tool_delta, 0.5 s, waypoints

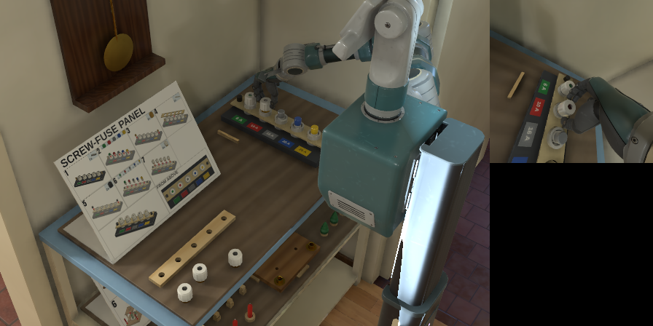R 64 1202 1610, 1 100 0, -61 0 79, 41, tips 15 19 124, 23 74 126, 6 75 125, -10 40 65, -22 40 58. Base. Camera 1309, 0 67 74, 100 0 0

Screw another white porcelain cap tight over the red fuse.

R499502500499501430499t500500500i500500500m500500500r500500501l500499501 B500500500
